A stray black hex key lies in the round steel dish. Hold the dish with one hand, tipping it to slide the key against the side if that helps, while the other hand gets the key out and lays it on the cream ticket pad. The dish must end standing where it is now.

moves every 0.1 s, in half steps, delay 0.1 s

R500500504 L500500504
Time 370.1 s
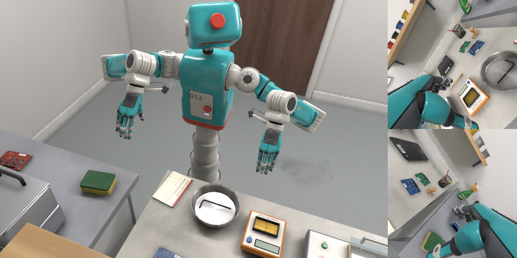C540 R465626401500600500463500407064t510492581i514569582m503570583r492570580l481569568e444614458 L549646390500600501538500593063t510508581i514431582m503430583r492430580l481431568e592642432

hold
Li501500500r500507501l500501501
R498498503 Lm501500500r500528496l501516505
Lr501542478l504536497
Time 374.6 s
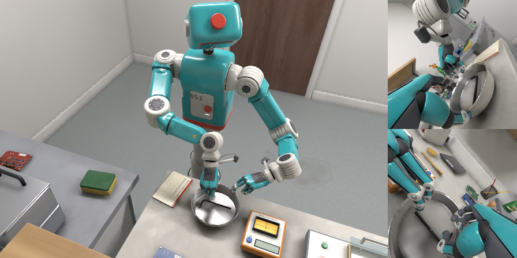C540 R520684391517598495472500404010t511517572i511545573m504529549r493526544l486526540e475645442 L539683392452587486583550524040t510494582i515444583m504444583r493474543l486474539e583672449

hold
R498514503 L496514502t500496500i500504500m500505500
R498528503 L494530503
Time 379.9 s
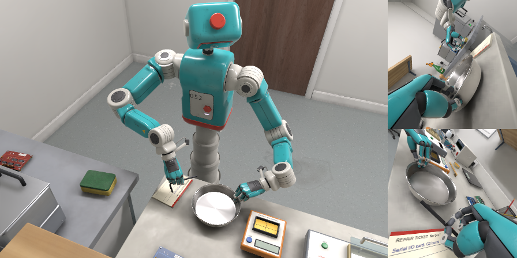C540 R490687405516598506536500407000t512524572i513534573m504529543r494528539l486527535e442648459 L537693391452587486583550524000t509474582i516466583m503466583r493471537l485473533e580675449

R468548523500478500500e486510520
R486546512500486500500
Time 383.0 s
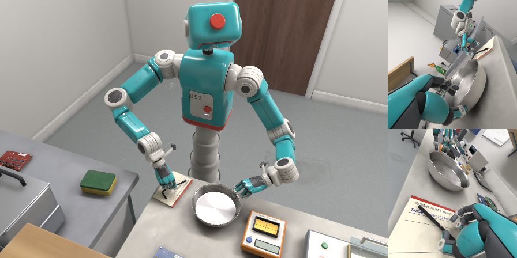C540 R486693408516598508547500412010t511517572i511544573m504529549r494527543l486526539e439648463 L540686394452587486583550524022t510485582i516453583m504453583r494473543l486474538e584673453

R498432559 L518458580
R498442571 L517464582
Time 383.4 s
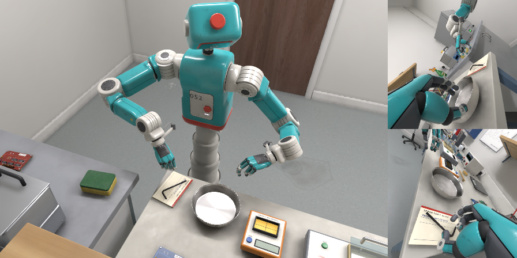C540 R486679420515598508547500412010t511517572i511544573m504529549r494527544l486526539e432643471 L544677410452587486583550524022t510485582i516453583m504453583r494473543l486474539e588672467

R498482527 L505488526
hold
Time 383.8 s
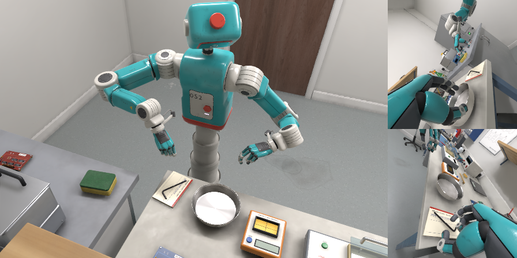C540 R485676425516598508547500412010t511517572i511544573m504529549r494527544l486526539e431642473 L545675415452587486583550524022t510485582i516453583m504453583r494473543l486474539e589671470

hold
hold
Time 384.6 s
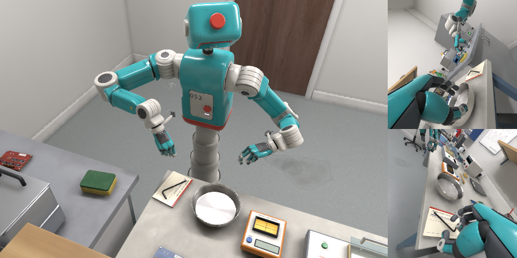C540 R485676425516598508547500412010t511517572i511544573m504529549r494527544l486526539e431642473 L545675415452587486583550524022t510485582i516453583m504453583r494473543l486474539e588671470

done
